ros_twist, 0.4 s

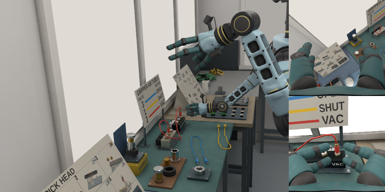R 598 -366 99, 99 8 -12, 7 -99 -8, 25, tips 19 -20 109, 19 20 109, -19 21 109, -19 -20 109. L 394 438 559, 85 -21 -48, -43 -80 -41, 112, tips 19 66 131, 19 -66 131, -19 -66 131, -19 66 131. Base. Camera 147 1458 737, 35 -90 -27, -94 -34 -7

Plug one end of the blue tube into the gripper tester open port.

right_twist: {linear: {x: -0.045, y: 0.056, z: -0.017}, angular: {x: 0.48, y: 0.43, z: -0.20}}
right_gripper: {position: 0.025}
right_thumb: {thumb_x: 0.000, thumb_y: 0.000, thumb_z: 0.000}
right_index: {index_x: 0.000, index_y: 0.000, index_z: 0.000}
right_middle: {middle_x: 0.000, middle_y: 0.000, middle_z: 0.000}
right_ring: {ring_x: 0.000, ring_y: 0.000, ring_z: 0.000}
left_twist: {linear: {x: 0.000, y: 0.000, z: 0.000}, angular: {x: 0.00, y: 0.00, z: 0.00}}
left_gripper: {position: 0.112}
left_thumb: {thumb_x: 0.000, thumb_y: 0.000, thumb_z: 0.000}
left_index: {index_x: 0.000, index_y: 0.000, index_z: 0.000}
left_middle: {middle_x: 0.000, middle_y: 0.000, middle_z: 0.000}
left_ring: {ring_x: 0.000, ring_y: 0.000, ring_z: 0.000}
cmd_vel: {linear: {x: 0.000, y: 0.000}, angular: {z: 0.000}}
